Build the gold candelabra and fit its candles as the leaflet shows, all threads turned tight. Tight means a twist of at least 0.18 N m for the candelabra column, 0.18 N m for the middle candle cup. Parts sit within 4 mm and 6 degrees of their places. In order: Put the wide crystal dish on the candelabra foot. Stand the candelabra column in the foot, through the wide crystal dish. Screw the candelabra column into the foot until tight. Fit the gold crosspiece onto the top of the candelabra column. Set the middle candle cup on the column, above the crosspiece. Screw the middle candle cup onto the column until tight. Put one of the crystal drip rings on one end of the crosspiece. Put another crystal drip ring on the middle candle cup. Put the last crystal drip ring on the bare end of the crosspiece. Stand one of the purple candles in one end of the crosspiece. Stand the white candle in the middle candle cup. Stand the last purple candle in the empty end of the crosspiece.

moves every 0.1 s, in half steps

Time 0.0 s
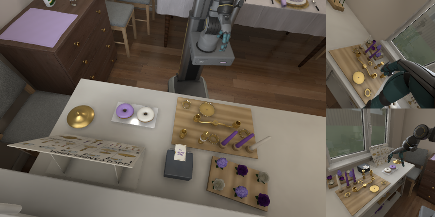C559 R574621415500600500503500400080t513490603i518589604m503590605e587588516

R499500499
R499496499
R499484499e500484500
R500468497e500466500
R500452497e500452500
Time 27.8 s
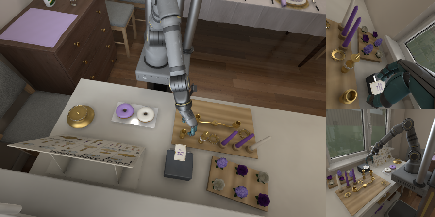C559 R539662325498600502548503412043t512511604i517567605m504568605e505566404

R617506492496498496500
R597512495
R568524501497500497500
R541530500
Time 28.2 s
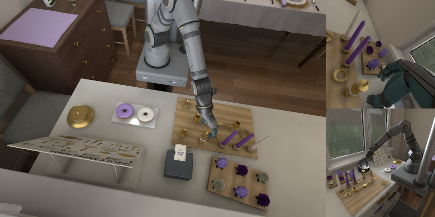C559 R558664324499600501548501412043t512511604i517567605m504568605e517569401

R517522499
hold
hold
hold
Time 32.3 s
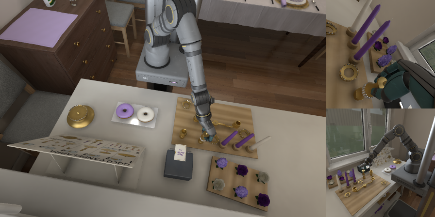C559 R561680324500600500549500413011t512527604i518550605m503551605e519576392

R497460500500498500500t501512497i499490497
R494446500500496500500t501513496
R480432501500492500500t501514496i499490496m500494498
R460422501500490500500t502516495i499488496
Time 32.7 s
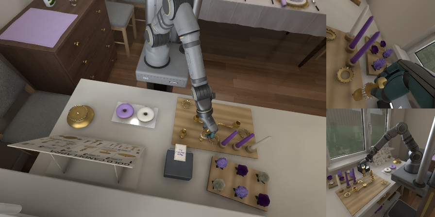C559 R559670324500600500552500415010t512526604i518549605m503550605e516572396

R435422502500488500500t502517494i499488495
R411432504500486500500m501494497e423470535
R393448506500484500500e423476535
R383462508500484500500e432482535
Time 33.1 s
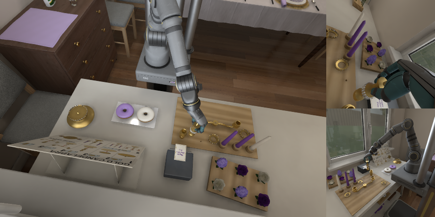C559 R542658325499600499560500420010t512527604i517549605m503550605e502566403

R379472510501484499500e443488532
R377480511501484499500
R376486513500486500500
R375490514500486500500
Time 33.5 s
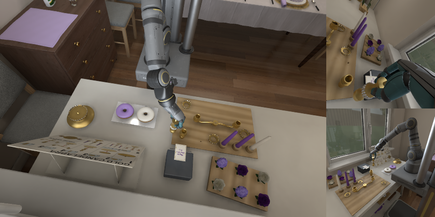C559 R519655327500600499567500426010t512527604i517549605m503550605e493564409

R373492516500488500500
R375492517500488500500
R375494517501490501500
R376496518501490501500
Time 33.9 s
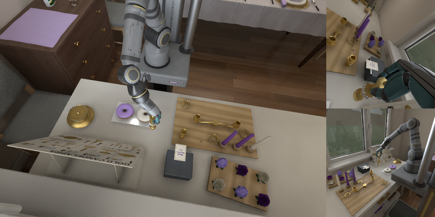C559 R496653331500600500573500431010t512527604i517549605m503550605e487564411

R376496521501492501500
R378496523500492500500
R379496524500494500500
R378496525500496500500t501516494
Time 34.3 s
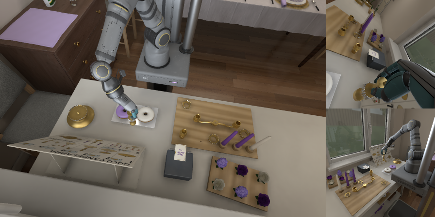C559 R473653335500600499576499435010t513527604i517549605m503550605e480566411

R379496527
R378498528501498501500
R379500530
R381500531
